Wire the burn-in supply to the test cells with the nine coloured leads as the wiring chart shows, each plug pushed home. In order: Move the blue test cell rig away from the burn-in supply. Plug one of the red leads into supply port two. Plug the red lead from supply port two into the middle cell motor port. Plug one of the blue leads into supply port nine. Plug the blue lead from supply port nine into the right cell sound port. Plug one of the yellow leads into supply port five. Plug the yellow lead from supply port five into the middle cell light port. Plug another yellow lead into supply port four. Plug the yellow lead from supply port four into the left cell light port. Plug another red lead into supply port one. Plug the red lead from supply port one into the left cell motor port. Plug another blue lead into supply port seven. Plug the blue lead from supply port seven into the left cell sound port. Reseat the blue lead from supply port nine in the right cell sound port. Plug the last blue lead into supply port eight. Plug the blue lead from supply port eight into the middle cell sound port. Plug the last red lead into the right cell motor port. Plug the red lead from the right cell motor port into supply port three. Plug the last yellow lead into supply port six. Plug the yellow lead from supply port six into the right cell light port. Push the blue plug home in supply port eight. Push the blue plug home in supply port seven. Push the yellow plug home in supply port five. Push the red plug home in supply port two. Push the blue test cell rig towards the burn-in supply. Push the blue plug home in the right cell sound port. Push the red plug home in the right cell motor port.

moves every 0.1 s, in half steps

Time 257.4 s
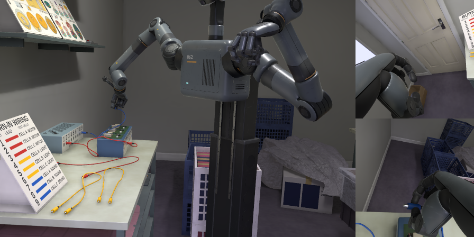C509 R412571783463593507539508592000t516535608i525556610m506545563r486543556e475458750 L548500516484598489580519556010t518472607i526435609m506456575r487460567e617530564

hold
R524510500499498502500
R553524497496496502500
R577536497494494501500
R591546494494492501500
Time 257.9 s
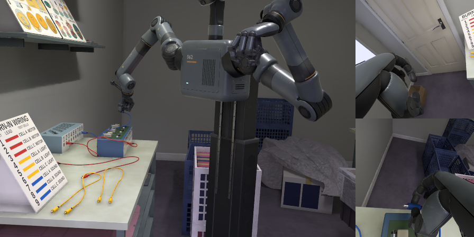C509 R425577782462592503535511593000t517535608i525556610m506545563r486543556e477456750 L548500516484598489580519556010t518472607i526435609m506456575r487460567e617530564

R595552495494492501500t502507497i500494496e492496494
R594558494494492501500t502508496i500492495e473504494
R589564493494494501500t502509495i499491494e467522502
R584570494494494501500t502511495i499490494
R568578496494494501500t502512494i499489493e442558504
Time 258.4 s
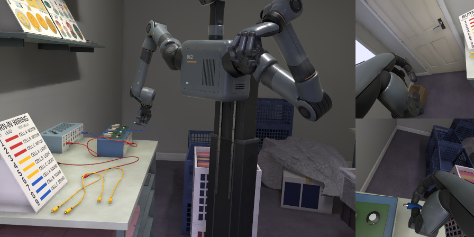C509 R450595781461592495529517594000t516535607i525556609m506545563r486543556e471460750 L548500516484598489580519556010t518472607i526435609m506456575r487460567e617530564

R552580495494494501500t503513494i499488492e418576492
R529566496e427572489
R505546496e444556483
R494526498
hold
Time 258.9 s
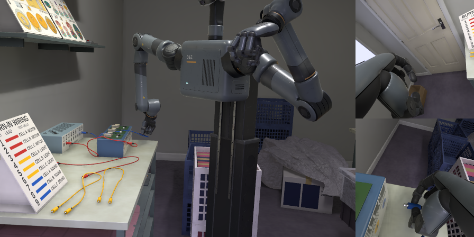C509 R455608780461592493528519594000t516536607i525556609m506545563r486543556e454476747 L548500516484598489580519556010t518472607i526435609m506456575r487460567e617530564

R502500501501500498500
hold
hold
hold
hold
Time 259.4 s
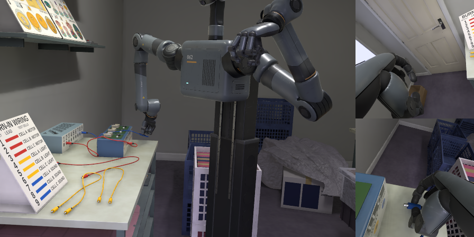C509 R455608780462592493528518594000t516536607i525556609m506545563r486543556e454476747 L548500516484598489580519556010t518472607i526435609m506456575r487460567e617530564

R499504502500502493500t503515492i499486490
R495508504500504483500t504519489i499482487
R489510505500506476500t504520488i498481486
R482510502498506472500t505521488
R474508499497504479500
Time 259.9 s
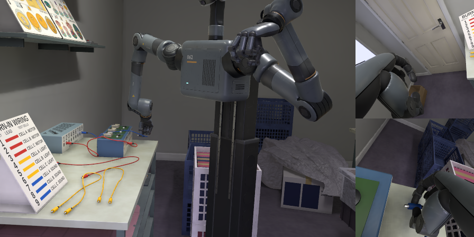C509 R452611780478597494535513593000t515537607i525555609m506545563r486543556e454476747 L548500516484598489580519556010t518472607i526435609m506456575r487460567e617530564

R474504499498502489500t506520489
R486502500
R496500499498500499500
Rt506516492i499484489
Rt506514493i499486491
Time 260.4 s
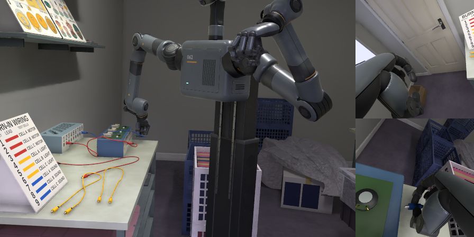C509 R450611780481598493536513593000t514537607i525555609m506545563r486543556e454476746 L548500516484598489580519556010t518472607i526435609m506456575r487460567e617530564

hold
hold
hold
hold
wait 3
R500500500500502500500
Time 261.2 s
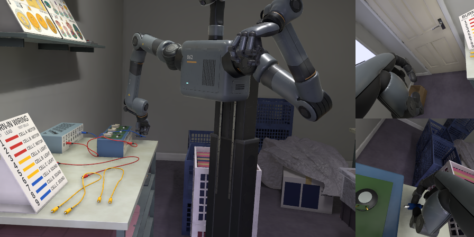C509 R450611780481598493536513592000t515537607i525555609m506545563r486543556e454476746 L548500516484598489580519556010t518472607i526435609m506456575r487460567e617530564

R497500501500506500500
R493500500500514500500
R489502498500518500500
R488502497500520500500
R487502498500518500500t506515492i499484489
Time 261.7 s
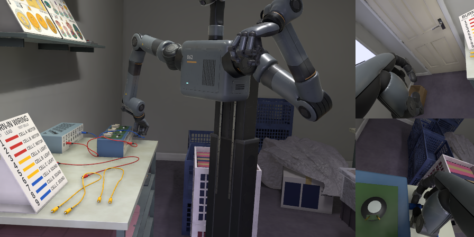C509 R447611780481598496549513586000t515537607i525555609m506545563r486543556e453477746 L548499516484598489580519556010t518472607i526435609m506456575r487460567e617530564

R486500500500510500500
R485500497
R489498498
hold
Rt507517490i499483487
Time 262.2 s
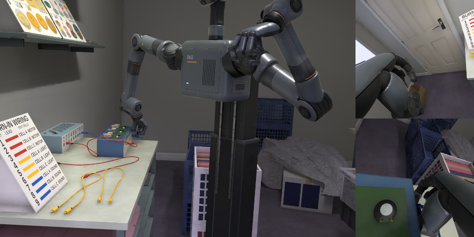C509 R445611780481598497551513585000t515537607i525555609m506545563r486543556e453477746 L549499516484598489580519556010t518472607i526435609m506456575r487460567e617530564

Rt507518490i499482487
hold
hold
R497502501t508519489i499480485
hold
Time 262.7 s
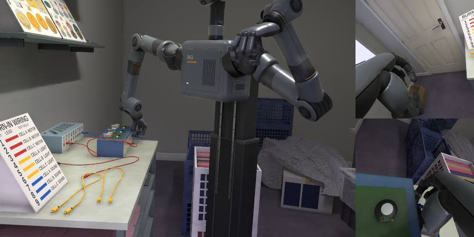C509 R445611780480598497551513585000t515537607i525555609m506545563r486543556e453477746 L549500516484598489580519556010t518472607i526435609m506456575r487460567e617530564

R496502499
R492502497
R489502498
R488502497
R488502497
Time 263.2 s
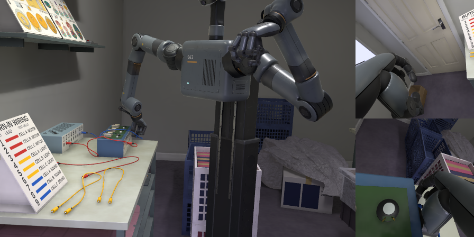C509 R444611780481598497551513585000t514537607i525555609m506545563r486543556e452477746 L549500516484598489580519556010t518472607i526435609m506456575r487460567e617530564

R489502498
R497502501
R503502502t506515492i499484489 L497500501
R504502501t502505498i499494497
R504502501t500499500i500501500 L497500501
